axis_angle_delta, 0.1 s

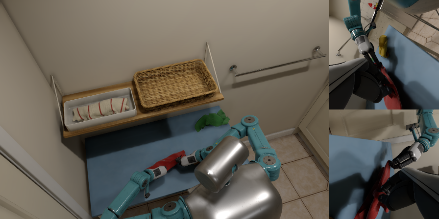R 419 27 68, 61 5 -79, 0 100 7, 0, tips 15 48 121, 21 57 125, 4 56 124. L 400 177 74, 39 -12 -91, 1 99 -13, 0, tips 16 -42 122, 20 -56 125, 5 -51 123. Base. Camera -146 358 1386, 56 -24 -79, -43 -90 -3

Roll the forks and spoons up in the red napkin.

right position: -0.9 -0.1 -1.8; rotation: 0.11 -0.99 0.00 2.1; thumb: 0.5 2.7 -1.6; index: -0.2 -2.2 -1.1; middle: 0.1 -0.9 -0.4
left position: -1.0 -0.1 -2.0; rotation: -0.84 -0.31 -0.45 1.1; thumb: 0.4 -3.1 -1.7; index: -0.1 2.3 -1.1; middle: 0.0 0.7 -0.4
base: 0.0 0.0 0.0
